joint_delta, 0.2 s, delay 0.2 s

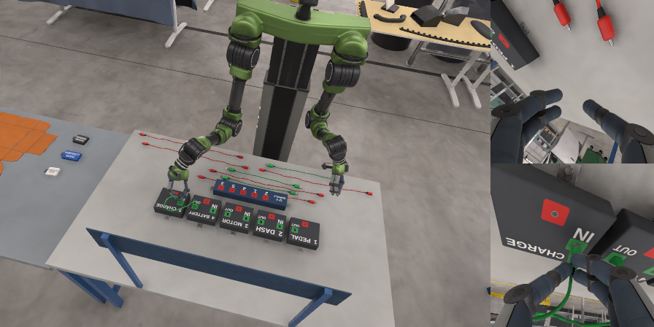R joints 15 8 109 -19 -65 -122, 616 -366 90, 50 12 -86, -43 89 -12, 0, tips 0 -8 145, 12 7 146, -12 7 147. L joints 13 -21 141 -27 -105 -44, 400 342 97, 68 15 -72, -66 56 -51, 25, tips 0 22 146, 12 -20 146, -12 -20 146. Torso joints 638. Base. Camera 1244 -17 1203, -63 -7 -78, -21 97 8

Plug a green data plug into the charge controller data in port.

R498491493496513507500t500506498i500495498m500495498 L499501500499499500501t500500500i500500500m500500500 B500500500
